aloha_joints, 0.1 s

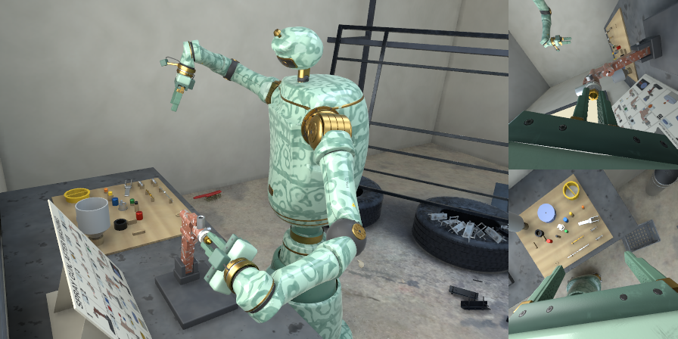R joints 117 64 -85 115 131 -116 91, 468 -303 355, 35 0 -94, -1 -100 0, 110. L joints 11 53 18 67 -84 122 -76, 419 460 215, 35 -94 1, 57 20 -79, 16. Torso joints 337. Base. Camera 508 1231 708, -21 -90 -37, -98 22 4
[0.197, 0.923, 0.310, 1.167, -1.465, 2.133, -1.333, 0.14, 2.047, 1.119, -1.478, 2.013, 2.287, -2.032, 1.583, 1.00, 0.337, 0.000, 0.000, 0.000]

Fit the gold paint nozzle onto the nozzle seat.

[0.189, 0.908, 0.334, 1.191, -1.481, 2.120, -1.773, 0.00, 2.046, 1.121, -1.478, 2.012, 2.286, -2.030, 1.580, 1.00, 0.337, 0.000, 0.000, 0.000]
